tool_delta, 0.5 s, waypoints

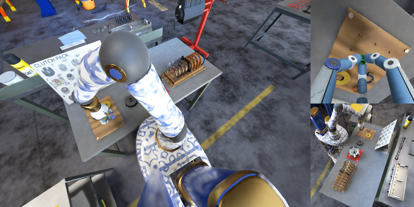R -298 612 223, -1 100 -1, -82 -1 -57, 6, tips 0 -10 146, 10 6 146, -10 6 146. Base. Camera 688, 0 88 47, 100 0 0

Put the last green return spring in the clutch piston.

R492414443498504500494t500508496i490494494m510495494 B500500500
